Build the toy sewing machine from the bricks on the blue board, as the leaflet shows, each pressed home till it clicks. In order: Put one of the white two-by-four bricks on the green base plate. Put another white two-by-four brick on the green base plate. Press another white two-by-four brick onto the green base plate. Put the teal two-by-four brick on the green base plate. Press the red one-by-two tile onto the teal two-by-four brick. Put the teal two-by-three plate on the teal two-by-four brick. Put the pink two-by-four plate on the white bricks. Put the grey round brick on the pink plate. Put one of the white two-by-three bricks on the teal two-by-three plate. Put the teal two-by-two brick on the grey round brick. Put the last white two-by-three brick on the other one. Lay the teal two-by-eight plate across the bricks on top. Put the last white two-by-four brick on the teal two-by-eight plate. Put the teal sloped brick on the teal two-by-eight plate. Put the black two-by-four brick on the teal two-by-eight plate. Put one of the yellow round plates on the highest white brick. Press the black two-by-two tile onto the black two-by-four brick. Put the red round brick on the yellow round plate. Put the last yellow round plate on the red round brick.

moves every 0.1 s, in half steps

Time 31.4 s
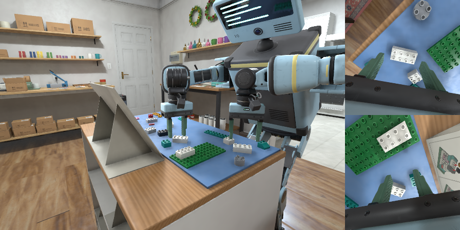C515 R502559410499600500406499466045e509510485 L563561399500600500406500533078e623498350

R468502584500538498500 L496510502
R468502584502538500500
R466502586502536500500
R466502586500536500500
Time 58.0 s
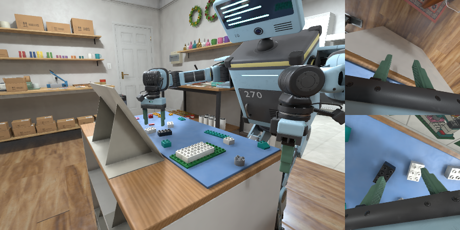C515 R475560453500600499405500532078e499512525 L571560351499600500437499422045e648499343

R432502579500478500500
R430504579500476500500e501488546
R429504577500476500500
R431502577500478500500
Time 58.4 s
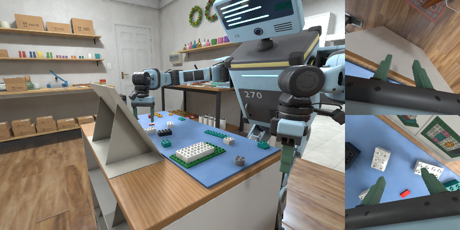C515 R459561470501600499401501515078e499510535 L571560351499600500437499422045e648499343

R432502579502478500500
R432502579502478500500
R431502575500478500500
R437504571500478500500
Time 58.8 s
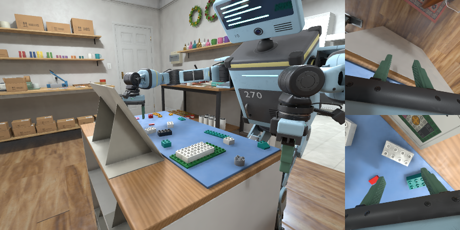C515 R445561486501600499400501499078e500509540 L571560351499600500437499422045e648499343

R448508562500484502500
R458512546500490502500
R477516526
R491516511
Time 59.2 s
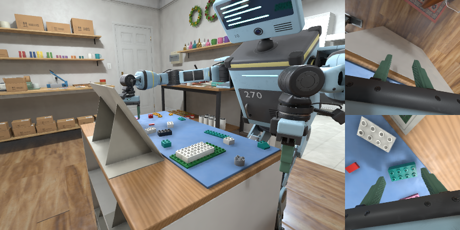C515 R437564494501600499400501492078e500510540 L571560351499600500437499422045e648499343

R498510502
R498504500
hold
hold
R502506498500498500500
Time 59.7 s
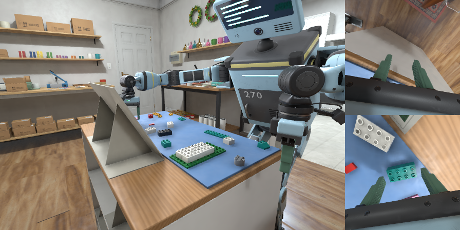C515 R437565495501600499400501493078e500510540 L571560351499600500437499422045e648499343

R504514496
R502518498500498500500
R500516500
R500512500
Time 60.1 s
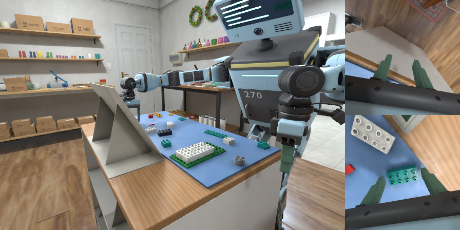C515 R437568494501600499400500491078e500511540 L571560351499600500437499422045e648499343

hold
R500502500
R500502500500500500460
R500502500500500500460
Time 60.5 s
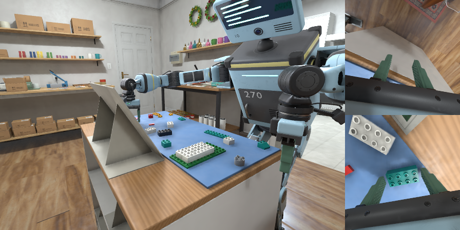C515 R437569494501600499400501491071e500512539 L571560351499600500437499422045e648499343

R500500500500500500460
R500500500500500500490
R500498500500500500490
R500486500500500500490
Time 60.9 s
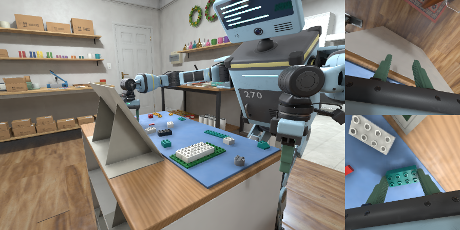C515 R438569494501600499400501491062e500512539 L571560351499600500437499422045e648499343

R504472496500502500500
R522460480500508500500
R542456462500514500500
R560468442500520500500
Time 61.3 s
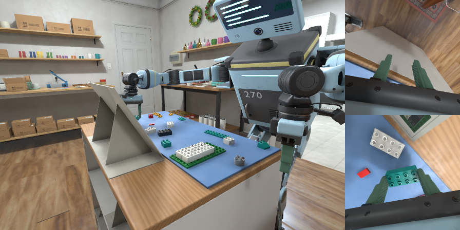C515 R444560489500600499400500499062e500509541 L571560351499600500437499422045e648499343

R575486430500522500500
R581496426500524498500e499500494
R581496426500524498500e499498488
R581496424498524500500
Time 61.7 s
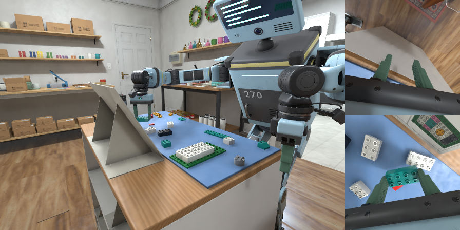C515 R461559473500600499401500516062e500509540 L571560351499600500437499422045e648499343

R583498423500524500500
R581498426500524498500
R581496426500524498500
R581496426498524500500
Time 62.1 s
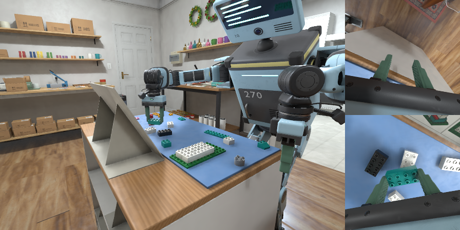C515 R479558457500600499406500534062e499511533 L571560351499600500437499422045e648499343

R581496424498524500500
R581496424500526500500e500502440
R581496426500526500500e501498434
R581496426500524500500e505500431
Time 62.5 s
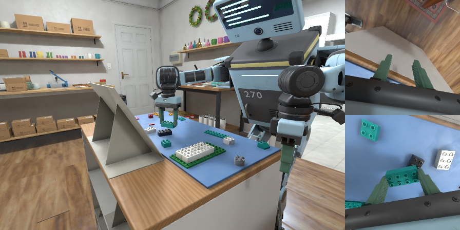C515 R496558441499600499414500551062e499511520 L571560351499600500437499422045e648499343

R583498425500524498500e509504427
R581496426498524498500
R581496426500524500500
R581494426500524500500
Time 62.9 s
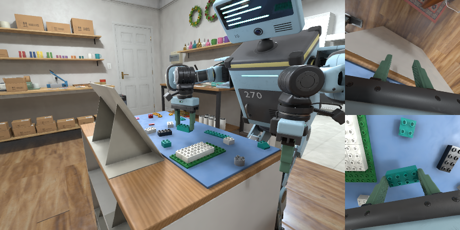C515 R514557425500600500424500565062e502512503 L571560351499600500437499422045e648499343

R581496426498524500500
R577496426498524500500
R575498430500522500500
R564504441500516500500
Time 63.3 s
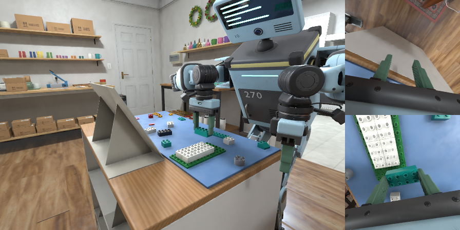C515 R531556409500600500436500577062e509512485 L571560351499600500437499422045e648499343

R550510455498512500500
R527516473
R511518491
R502512498
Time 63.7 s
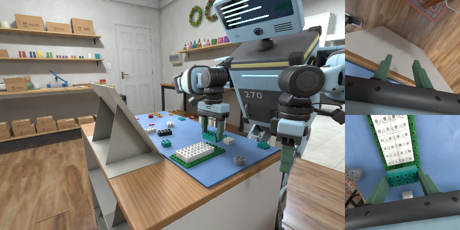C515 R536560404500600499440501580062e513514479 L571560351499600500437499422045e648499343

R500504500
hold
hold
R498506500502500500500
R494512499
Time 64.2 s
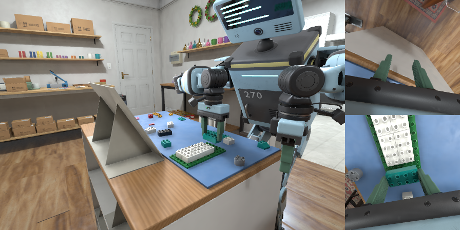C515 R535560404500600499439501580062e514514478 L571560351499600500437499422045e648499343

R496520498
R498524498
R498522498
R498516498
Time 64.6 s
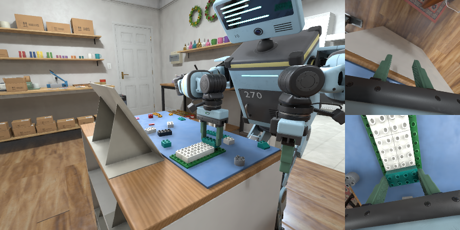C515 R535565404500600500440500580062e514516478 L571560351499600500437499422045e648499343

R500512500
R500510500
R500508500
R500508500
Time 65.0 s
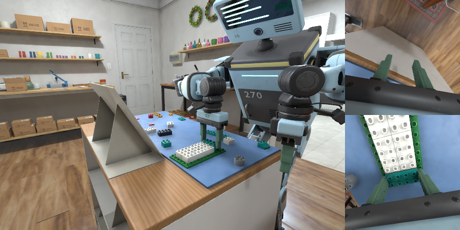C515 R535567404500600499440500580062e514517478 L571560351499600500437499422045e648499343

R500514500
R500520500
R500526502
R500532502
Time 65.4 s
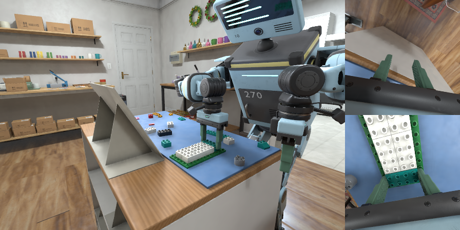C515 R535568404499600499440500580062e514518479 L572560351499600500437499422045e648499343

hold
hold
R500514500
R500502500
R500500500
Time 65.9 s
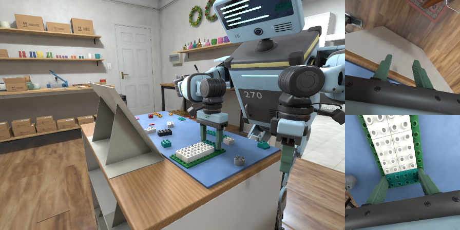C515 R535568404500600499440500580062e514518479 L571560351499600500437499422045e648499343

R500498500500500500510
R500498500500500500506
hold
R500498500
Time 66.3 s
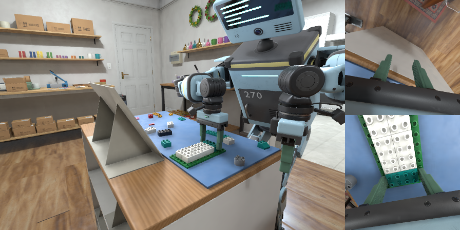C515 R535567404500600499440500580068e514518479 L571560351499600500437499422045e648499343

R500496500
R500486500
R496474504
R484462520500492500500
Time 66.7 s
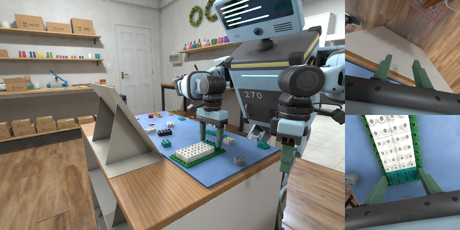C515 R534564404500600499440500580068e514516479 L571560351499600500437499422045e648499343

R468458541502484500477
R448472564500474500500
R437492577500466498500
R432502585502464498500
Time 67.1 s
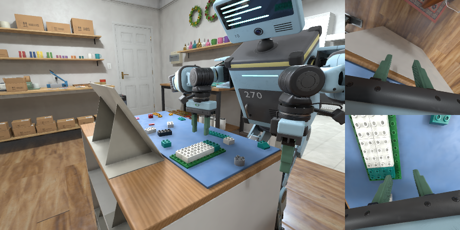C515 R524559416500600499426501567045e506514491 L571560351499600500437499422045e648499343

R434504585502462500500
R434504585500462500500
R432502585500464500500
R432502585500464500500
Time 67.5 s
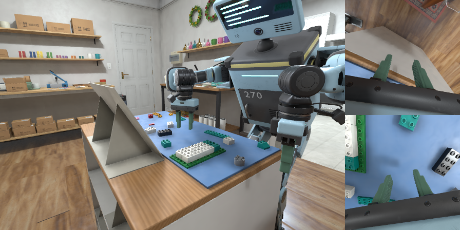C515 R510559435500600499410501544045e500514512 L571560351499600500437499422045e648499343

R432504585502462500500
R432504585502462500500e496490583
R434502583500462500500e500486582
R434502585500462500500
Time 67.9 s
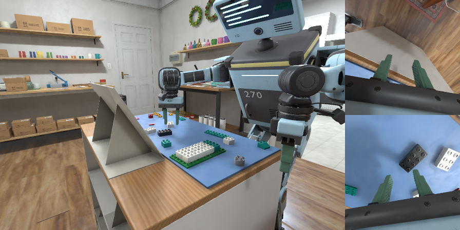C515 R495560453500600499402501517045e499512530 L571560351499600500437499422045e648499343

R432504585502462500500
R432504585500464500500
R434504585500464500500
R434504583502462500500
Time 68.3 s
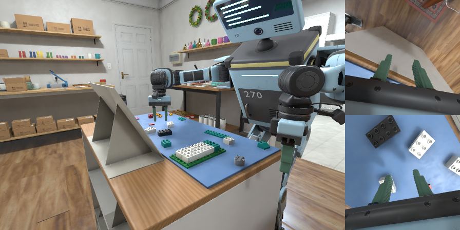C515 R481561471501600499401501490045e502511546 L571560351499600500437499422045e648499343

R436504579502464500500
R446506568500472500500
R459512552500482500500
R477516530
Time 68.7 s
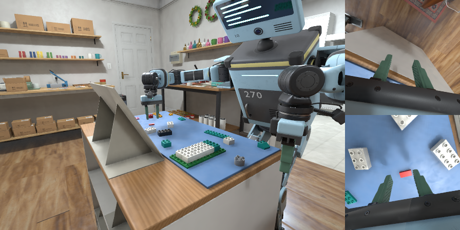C515 R469562486501600499405501469045e504510555 L571560351499600500437499422045e648499343

R489518513500498500500
hold
R500504500
hold
R500500500
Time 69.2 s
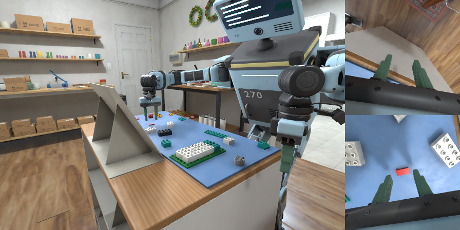C515 R468565488501600499405501469045e505511556 L571560351499600500437499422045e648499343

R500502500
R500512502500498500500
R500522502
R500524502
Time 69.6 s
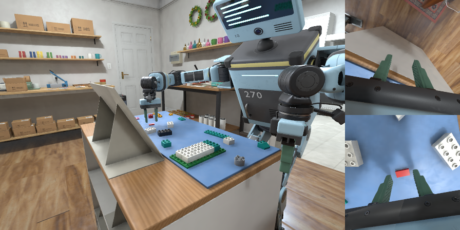C515 R468568488501600499405501468045e505511556 L571560351499600500437499422045e648499343

R500522500
R500516500
R500512500
hold
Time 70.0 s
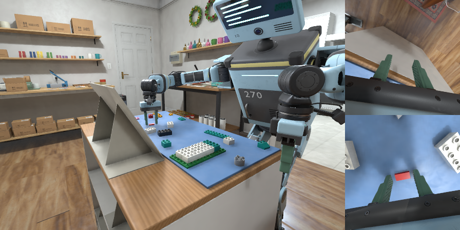C515 R468571488501600499405501468045e505513556 L571560351499600500437499422045e648499343

R500504500
R500502500500500500483
hold
hold
hold
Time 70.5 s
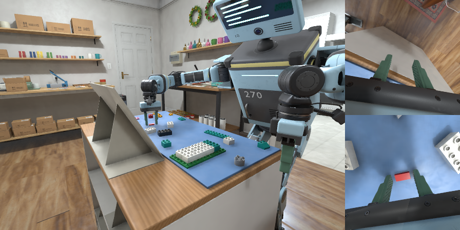C515 R468571488501600499405501468045e505513556 L571560351499600500437499422045e648499343

hold
hold
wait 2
R500498500500500500496
R500488500e498488500
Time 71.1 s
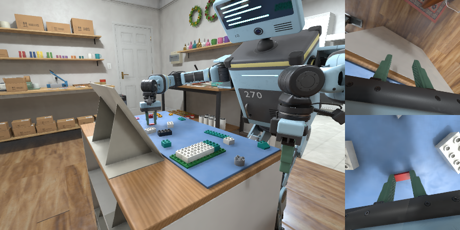C515 R468571488501600499405501468031e505513556 L571560351499600500437499422045e648499343

R504476496
R518466476500498500500
R536462454500494500500
R550472435500492500500
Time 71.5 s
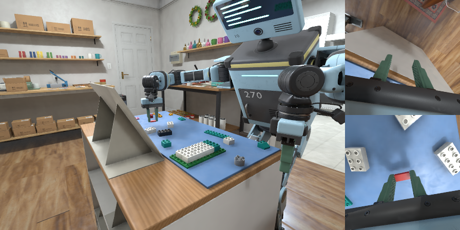C515 R472565483501600499406501466031e504510554 L571560351499600500437499422045e648499343

R561486424500492500500
R564492419500492500500
R564494417500492500500
R564494417500492500500
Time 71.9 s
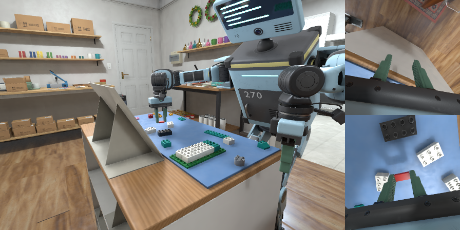C515 R483562468501600500408501461031e501512542 L571560351499600500437499422045e648499343

R564494419500490500500e489498431
R564494419500490500500
R564494419500492500500
R564496419498492500500
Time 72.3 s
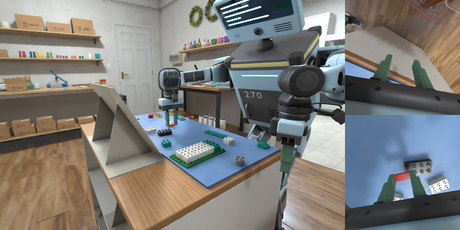C515 R499561449501600500411501454031e499512526 L571560351499600500437499422045e648499343

R564496419498492500500
R564494419500492500500
R564494417500492500500
R564496417500490500500
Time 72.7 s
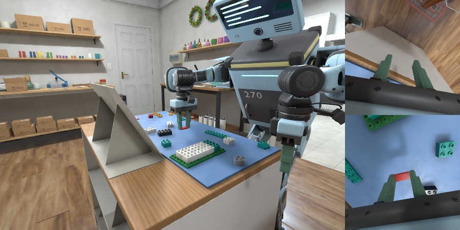C515 R513560431500600500414500449031e501513507 L571560351499600500437499422045e648499343

R564496419500490500500
R564494419498492500500
R564494419498492500500
R562494421500492500500
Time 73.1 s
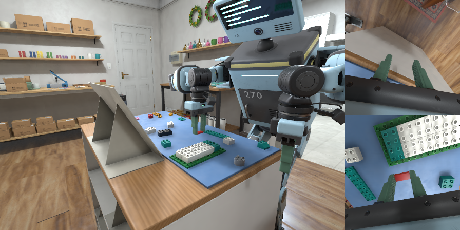C515 R525559416500600500417500444031e508512488 L571560351499600500437499422045e648499343

R559496426500492500500
R548504439498494500500
R538512454
R520516476
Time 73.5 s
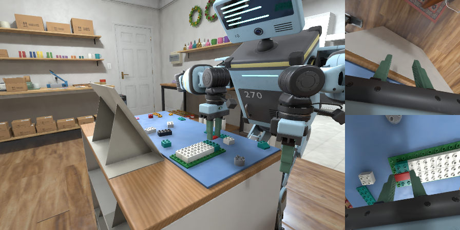C515 R538559400500600500420500440031e516512474 L571560351499600500437499422045e648499343

R507516491
R500512500500498500500
hold
R500500500
